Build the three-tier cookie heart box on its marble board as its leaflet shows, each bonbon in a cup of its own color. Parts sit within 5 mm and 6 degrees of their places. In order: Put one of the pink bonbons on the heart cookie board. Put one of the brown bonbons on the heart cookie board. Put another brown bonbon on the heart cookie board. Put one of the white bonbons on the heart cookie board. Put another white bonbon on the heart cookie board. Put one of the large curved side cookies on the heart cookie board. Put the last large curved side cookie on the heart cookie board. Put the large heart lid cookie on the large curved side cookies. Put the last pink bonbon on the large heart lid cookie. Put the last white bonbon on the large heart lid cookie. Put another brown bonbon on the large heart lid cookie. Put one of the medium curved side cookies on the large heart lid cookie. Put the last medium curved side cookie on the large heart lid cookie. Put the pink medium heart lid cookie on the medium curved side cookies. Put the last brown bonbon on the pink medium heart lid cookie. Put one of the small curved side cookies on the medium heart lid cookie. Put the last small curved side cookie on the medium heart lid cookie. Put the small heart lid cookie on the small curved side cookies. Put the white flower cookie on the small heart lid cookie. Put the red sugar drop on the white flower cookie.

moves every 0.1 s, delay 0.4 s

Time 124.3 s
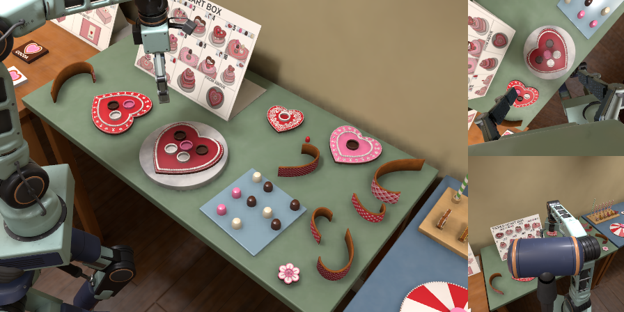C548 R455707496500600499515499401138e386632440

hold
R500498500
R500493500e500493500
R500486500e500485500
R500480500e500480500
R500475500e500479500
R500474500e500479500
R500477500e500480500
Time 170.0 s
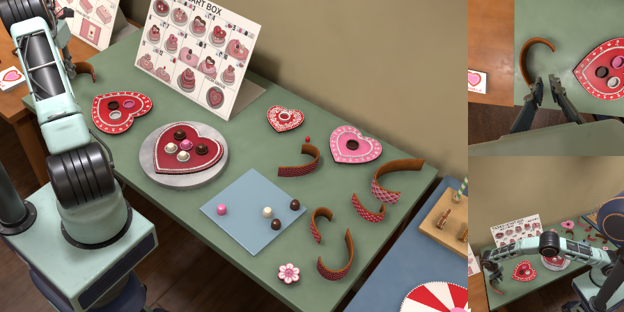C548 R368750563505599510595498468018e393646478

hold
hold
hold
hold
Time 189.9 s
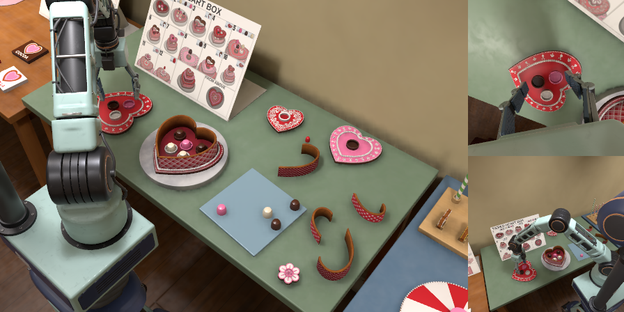C548 R412757543500600499600500505091e420632475

R500505500
R500503500
hold
R500500500
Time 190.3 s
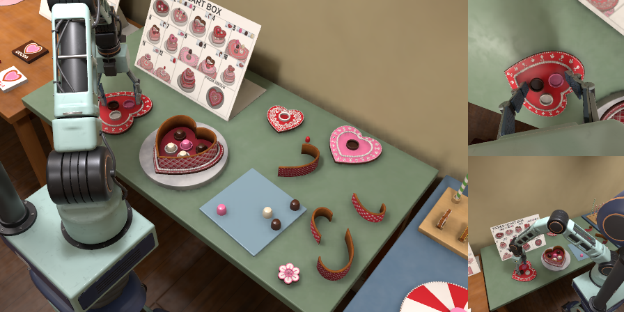C548 R412763542500600499600500505091e420634477

R500499500500500500486
hold
R500500500
hold
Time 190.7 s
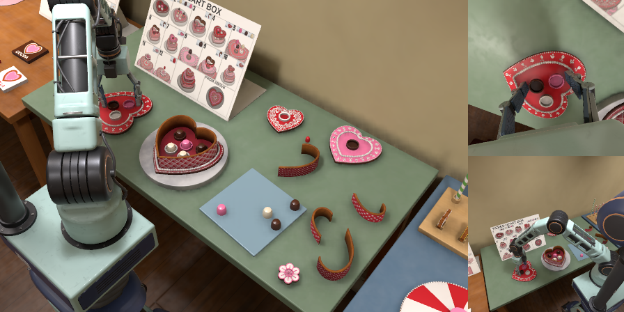C548 R412764542500600499600500505091e420635477

hold
hold
hold
R500501500500500500496
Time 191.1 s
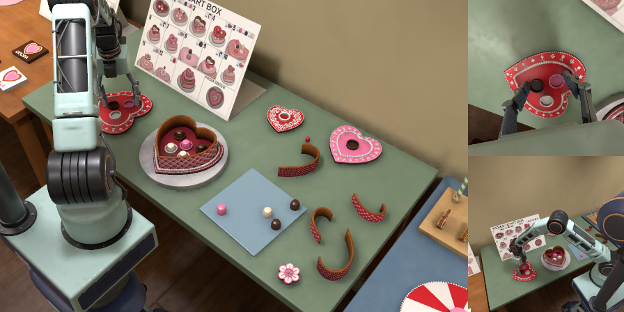C548 R412764542500600499600500505083e420635477

hold
hold
hold
hold
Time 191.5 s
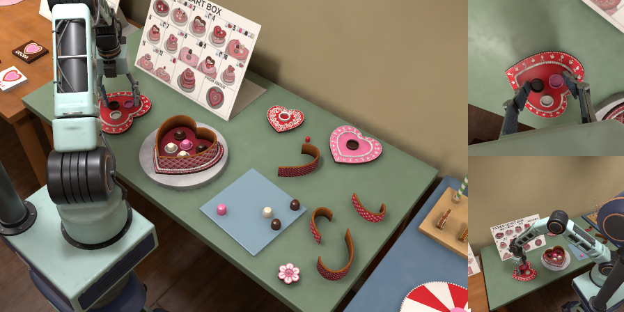C548 R412764542500600499600500505080e420635477

R500494500
R501486499500499500500
R503472497500497500500
R508462492500493500500
R516459483500486500500
R524464474499479500500
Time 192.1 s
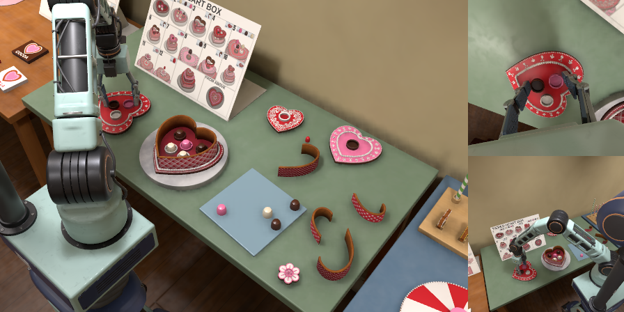C548 R412762542500600499600500505079e420634477

R530473469499473500500
R533482466499470500500
R535489464499469500500
R535494463498469499500
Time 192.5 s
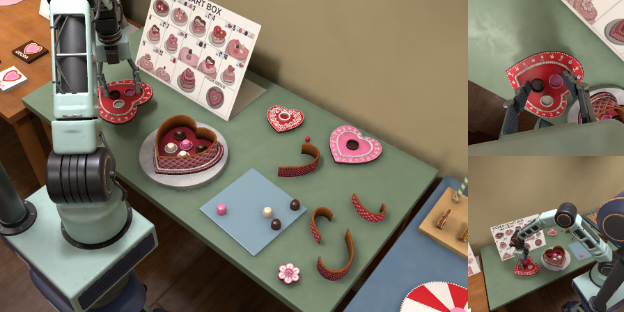C548 R416749538500600500599500517079e423625469

R536498463498469499500
R535500464498469499500
R536501464499469499500
R535503463499469499500
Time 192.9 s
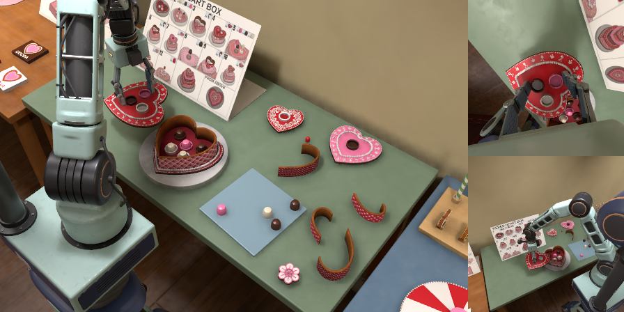C548 R432740522501600499579500562079e433614456

R532503466499471499500
R529503470499474499500
R521502478499481499500
R513501487499488499500
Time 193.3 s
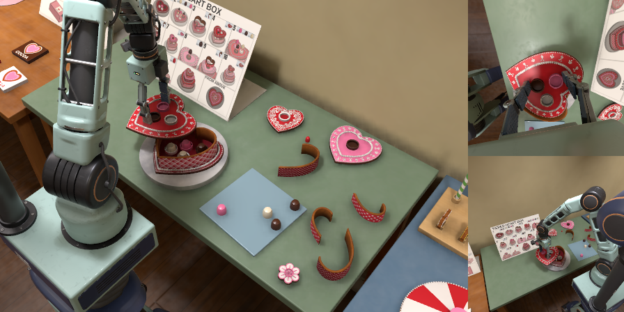C548 R448740506503600499542500591079e440608445

R506500495
R501500498499499500500
hold
R500499500
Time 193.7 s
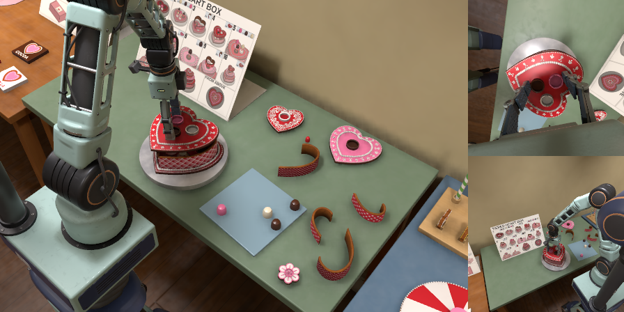C548 R458741494504600500509500600079e445606437

R500499501
R500501501
R500504500
R500505500500500501500
R499504500
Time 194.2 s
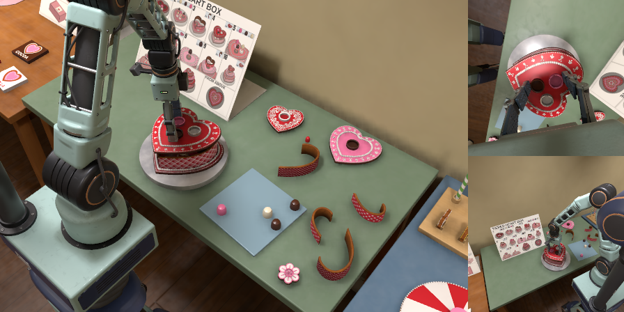C548 R459741493504600499506501600079e445605436

R500504500
R500504499
R500504500
R500504500
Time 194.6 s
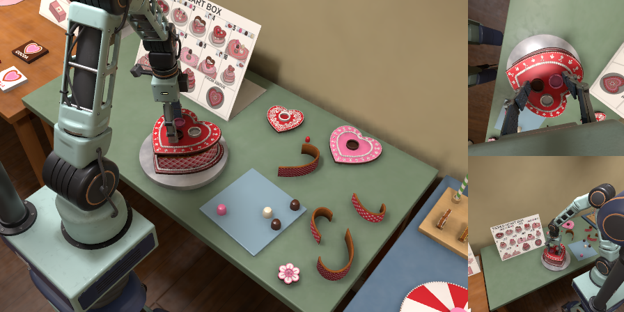C548 R459743494503600499506501600079e446606437

R500503500
R500502500500500500513
hold
R500500500500500500500
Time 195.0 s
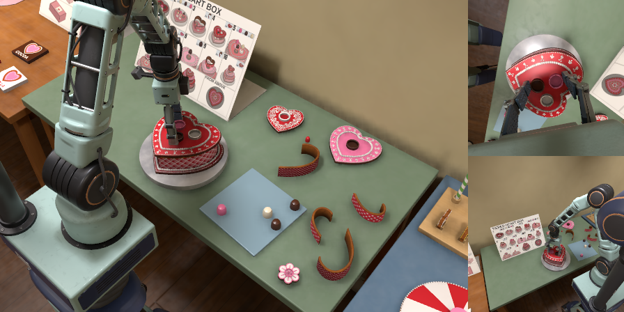C548 R459745493503600499506501600079e447607439

hold
hold
hold
hold
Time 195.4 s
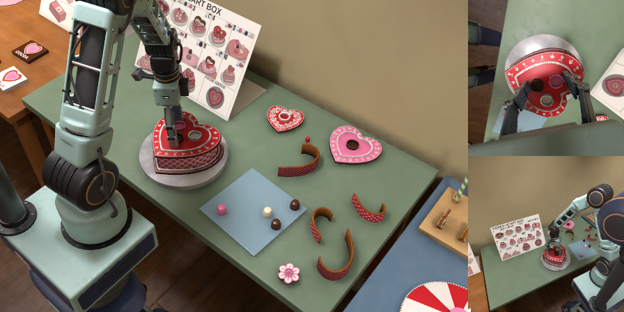C548 R459746494502600500506500600081e448607439

hold
R500494500
R501487499500501500500
R503481494500505500500
R507479487500511499460
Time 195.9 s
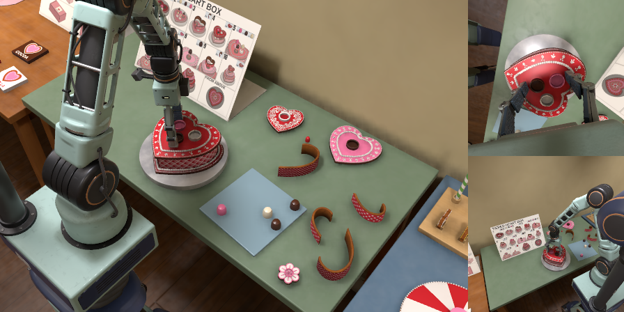C548 R459746494503600500506500600092e447607439

R513483477500520499460
R519490467499528499460
R523498462499533498460
R524504461498535498500
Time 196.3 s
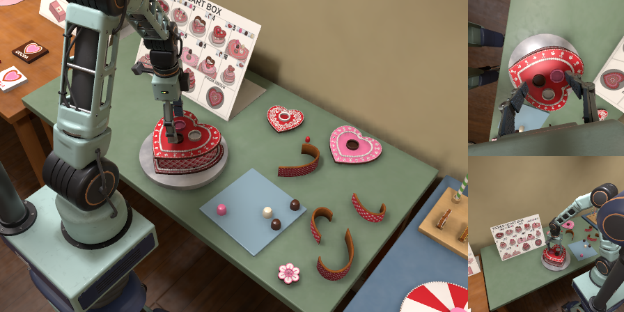C548 R460739492503600500511500599092e445605435

R523508461498535498500
R524510461498534498500
R524513460497534498500
R523515461497534499500
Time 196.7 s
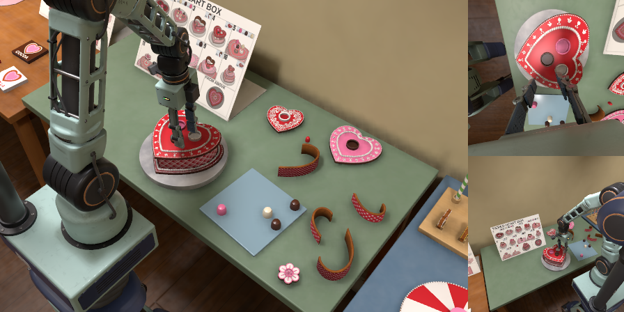C548 R469736477505600497552500585044e441601426

R523517462497534499500
R521518462497532499500
R520520466498529499500
R517520471498525500500
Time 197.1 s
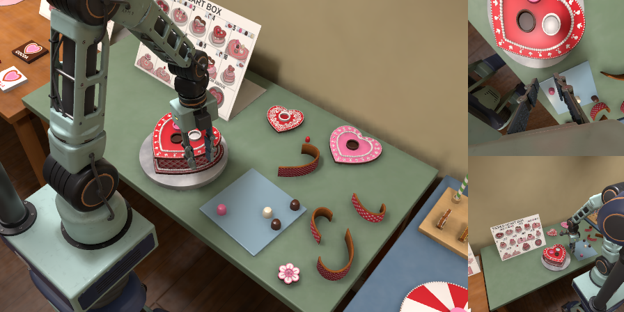C548 R479741460504600492588501547038e442601423

R512517481498517500500
R506512490499509499500
R502506496499504499500
hold
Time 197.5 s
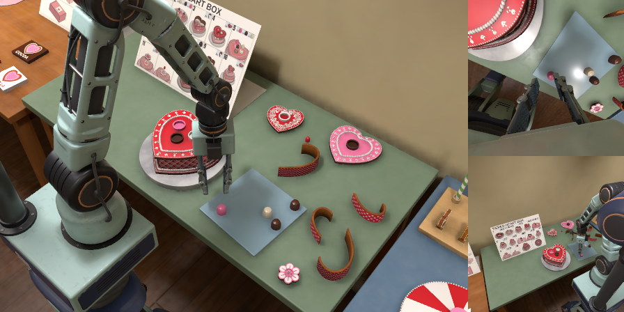C548 R488749444499599488600501502038e450604426

R500500501
hold
hold
hold
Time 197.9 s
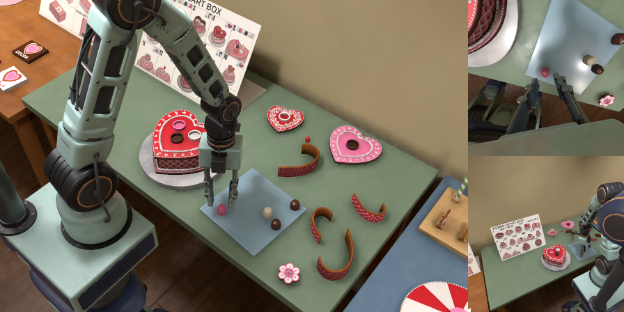C548 R491754440498599486599501488038e456606429

R500504500
R500509500
R500512500
R500512500
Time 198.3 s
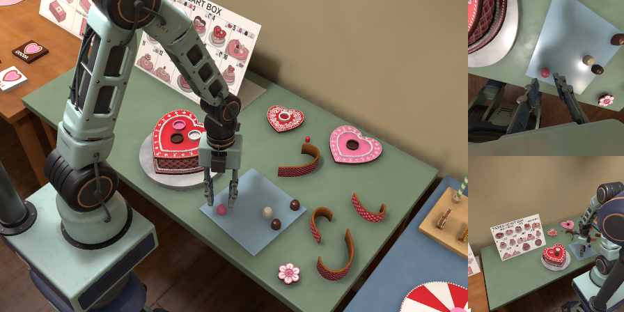C548 R490754440498599486599501489038e456606429

R500511500
R500508500
R500505500
hold
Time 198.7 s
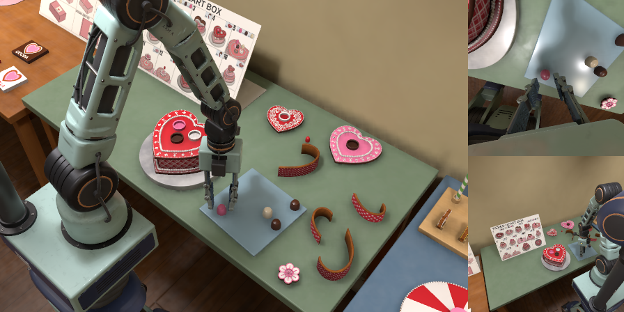C548 R490758440498599486599501489038e459608431

R500501500
R500500500500500500485
R500500500
hold
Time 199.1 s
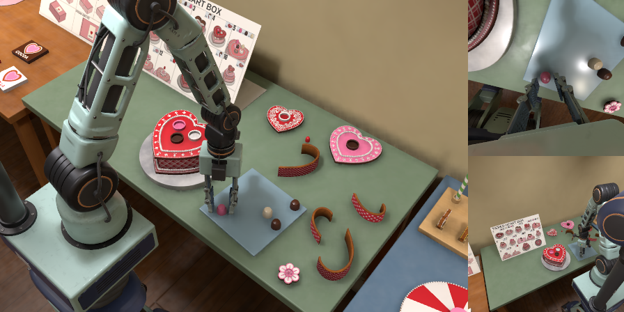C548 R490761440498599486599501489038e462610433

hold
hold
hold
R500494500
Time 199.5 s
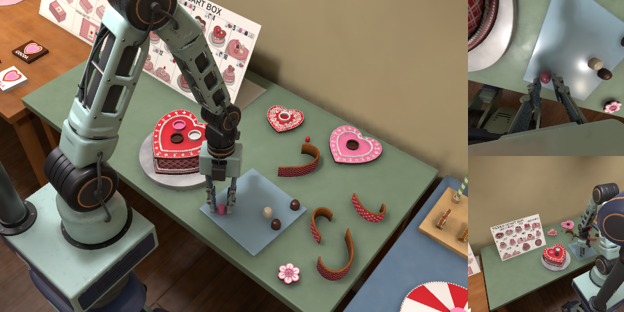C548 R490761440498599486599501489025e462610434

R499487501
R496478506
R493470514
R488467524500501500500
R484470532500502500500
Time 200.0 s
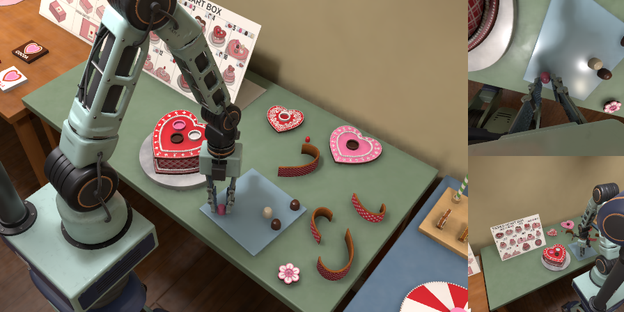C548 R490760440498599486599501489024e461610433

R481475538500502500500
R479479542500502501500
R479483542500502501500
R479487544500502501500
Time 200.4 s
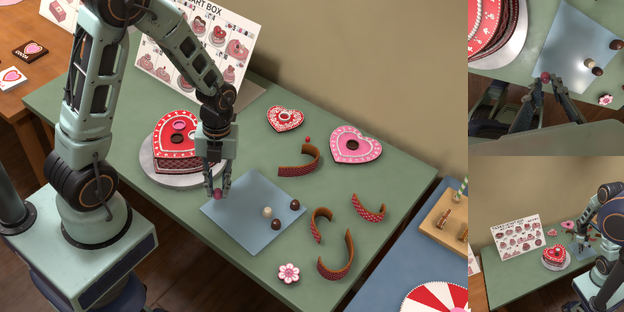C548 R487748446498599486599500488024e451604427

R478490545500502500500
R478493545501502500500
R478495545501502501500
R479498543501503501500
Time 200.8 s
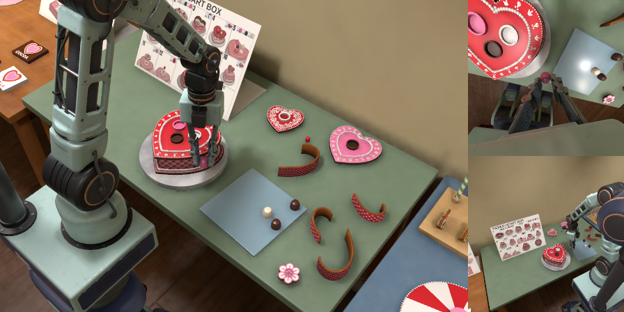C548 R479738464498599486599500485024e444602428

R480502540
R482505535500502500500
R488507523
R494508512
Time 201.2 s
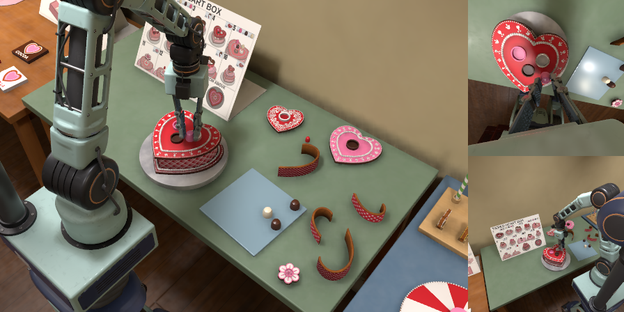C548 R470735481498599486598500483024e443605435

R498505504
hold
R501500500501500500500
hold
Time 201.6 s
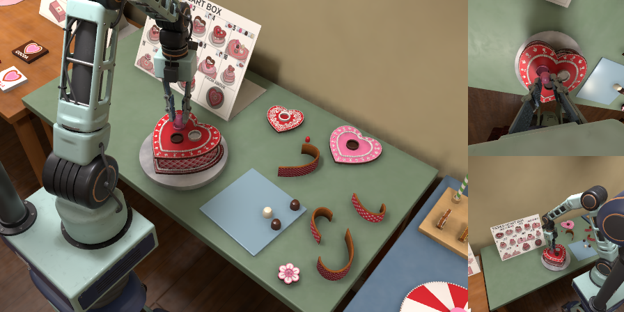C548 R462736497497599486598500479024e443609445

hold
R500502500
R500503499
R500504499
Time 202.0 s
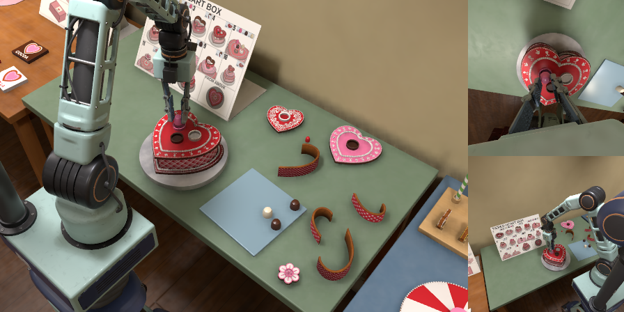C548 R461738499497599486598500479024e443610446

R500505500
R500505500
R500504500
R500504500
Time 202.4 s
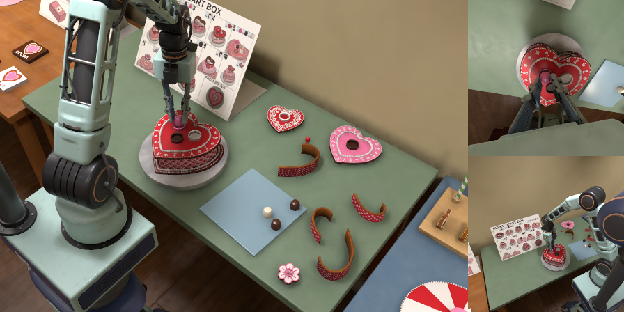C548 R461739499497599487598500479024e443610446

R500505500
hold
R500502500500500500509
hold
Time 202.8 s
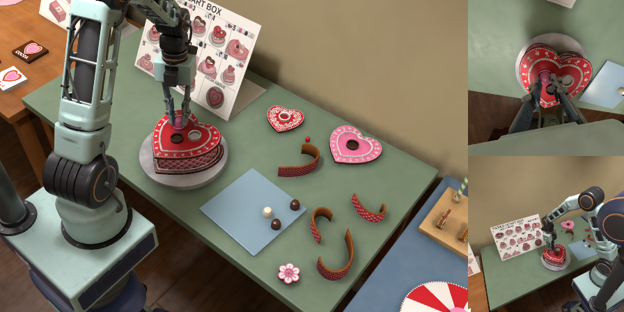C548 R461740499497599487598500479024e444610447

hold
hold
hold
hold
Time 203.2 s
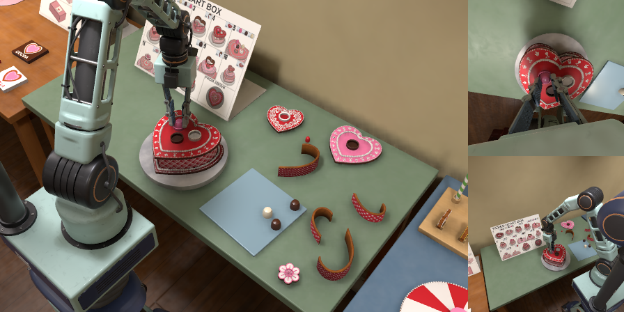C548 R461742499497599487598500479024e444611448

R500494500
R501487499
R506479496
R513475493501499500505
R524477485
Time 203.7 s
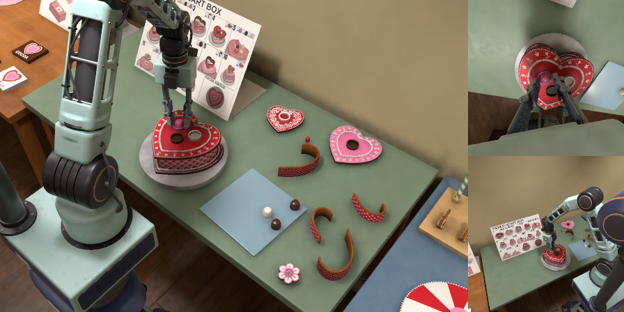C548 R461742499497599487598500479033e444611448

R534482478502499500500
R539490474502499500500
R541497471502498499500
R540503469502498499500
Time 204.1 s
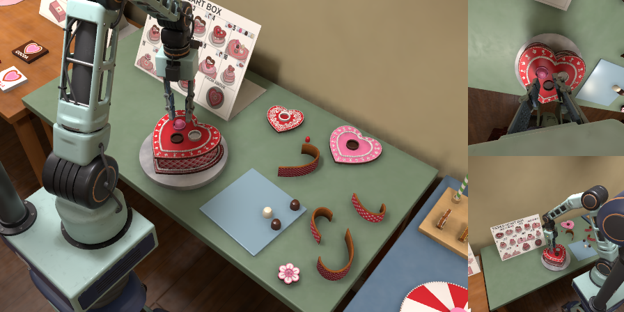C548 R464734498497599487598500480036e443608443

R539506467502498499500
R538508466502499499500
R535510465502499499500
R533512464502498499500
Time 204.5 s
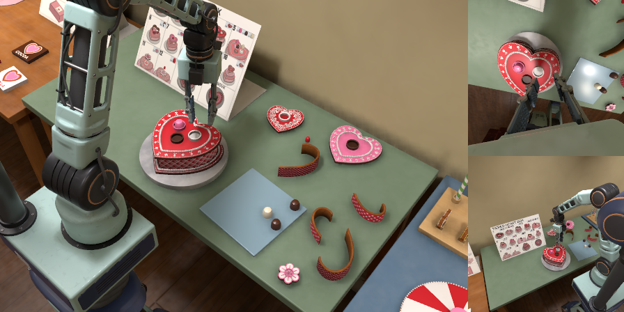C548 R480729487498600491598501482038e445605434

R532515462502498499500
R530517462502499499500
R529518461502499499500
R526520462502498499500
